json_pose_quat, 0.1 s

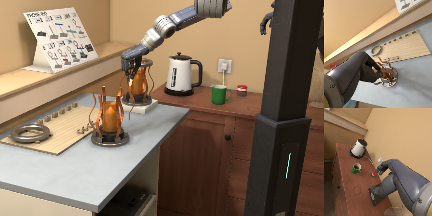R 403 -339 381, 20 1 -98, 98 0 20, 46, tips 15 16 124, 23 77 125, 6 77 125, -10 41 66, -21 39 59. L 312 410 250, 4 6 -100, -41 -91 -7, 0, tips 15 -38 124, 16 -53 126, 7 -45 64, -10 -42 57, -22 -41 52. Base. Camera -1107 981 637, 84 -43 -32, -44 -90 4
{"right": {"position": [0.403, -0.339, 0.381], "rotation": [0.068, 0.704, 0.703, 0.072], "gripper": 0.046, "thumb": [0.015, 0.016, 0.124], "index": [0.023, 0.077, 0.125], "middle": [0.006, 0.077, 0.125], "ring": [-0.010, 0.041, 0.066], "little": [-0.021, 0.039, 0.059]}, "left": {"position": [0.312, 0.410, 0.250], "rotation": [0.035, -0.977, 0.212, -0.014], "gripper": 0.000, "thumb": [0.015, -0.038, 0.124], "index": [0.016, -0.053, 0.126], "middle": [0.007, -0.045, 0.064], "ring": [-0.010, -0.042, 0.057], "little": [-0.022, -0.041, 0.052]}, "base": [0.000, 0.000, 0.000]}

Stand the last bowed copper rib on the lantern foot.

{"right": {"position": [0.403, -0.338, 0.381]}, "left": {"position": [0.277, 0.427, 0.243], "rotation": [0.034, -0.983, 0.178, -0.006], "thumb": [0.017, -0.047, 0.122], "index": [0.018, -0.044, 0.123], "ring": [-0.010, -0.042, 0.058], "little": [-0.021, -0.041, 0.052]}}
